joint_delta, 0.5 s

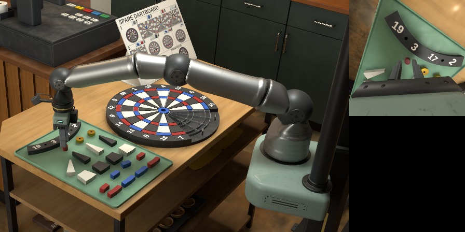R joints -12 70 1 37 0 73 -3, 749 152 43, 0 0 -100, 27 -96 -1, 27. Torso joints 488. Base. Camera 75 1518 1029, 19 -84 -50, -96 -26 7

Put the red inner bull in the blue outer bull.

R502499500515500485498500 B500500500
